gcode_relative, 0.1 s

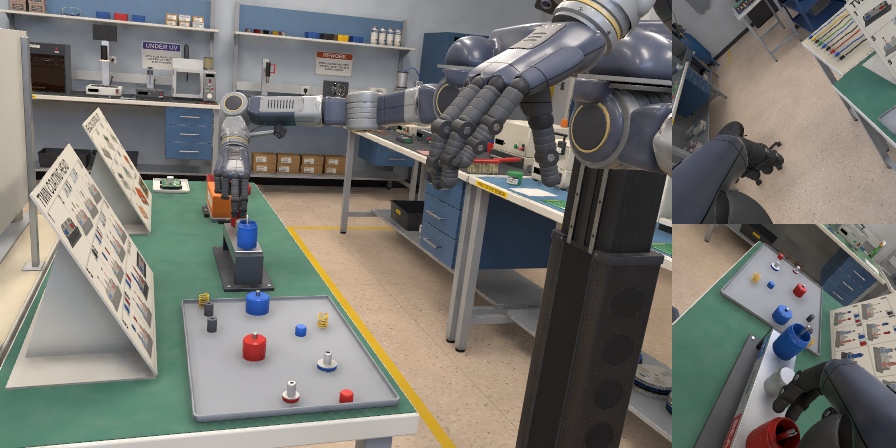R 477 -460 978, 0 1 -100, 15 99 1, 40, tips 15 20 124, 24 74 126, 6 74 126, -10 40 66, -22 39 59. L 362 379 1226, 0 0 -100, -100 0 0, 96, tips 15 12 123, 21 -106 124, 4 -106 125, -13 -107 122, -28 -104 102. Base. Camera 664 867 1314, -29 -92 -26, -96 28 8

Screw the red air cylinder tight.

T1 G91 G1 X0.4 Y0.0 Z0.1 A0.1 B-0.2 C5.2 S40.0
